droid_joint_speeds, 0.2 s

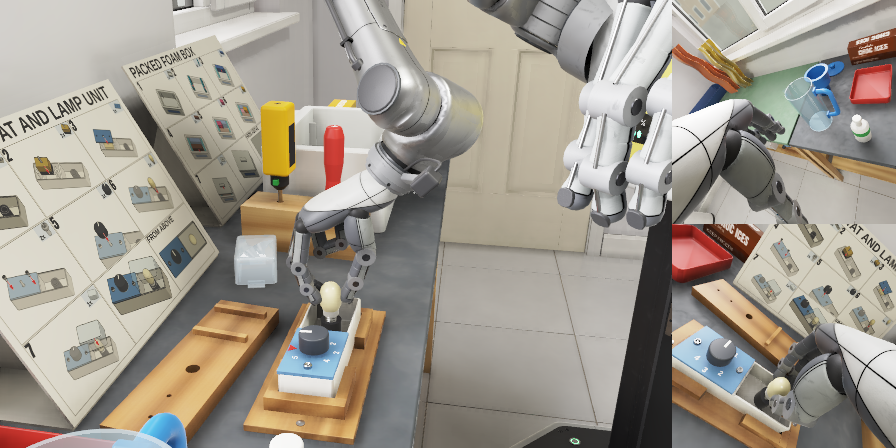R joints 110 41 -114 110 -106 77 -42, 551 -134 73, 1 1 -100, 72 -69 0, 16, tips 16 35 133, 25 68 135, 6 66 134, -12 46 60. L joints 63 54 -18 120 63 -115 55, 618 270 340, 0 0 -100, -100 0 0, 104, tips 9 10 133, 25 -112 135, 6 -113 135, -11 -113 131. Torso joints 581. Base. Camera 947 449 443, -52 -76 -38, -82 57 0

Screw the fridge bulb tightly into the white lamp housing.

[-0.21, -0.30, 0.12, -0.84, 1.10, 0.72, 1.10, 0.99, 0.000, 0.000, 0.000, 0.000, 0.000, 0.000, 0.000, 0.000, 0.000, 0.000, 0.000, 0.000, 0.00, 0.00, 0.00, 0.01, 0.00, 0.00, 0.00, 0.00, 0.000, 0.000, 0.000, 0.000, 0.000, 0.000, 0.000, 0.000, 0.000, 0.000, 0.000, 0.000, 0.000, 0.000, 0.000, 0.00]
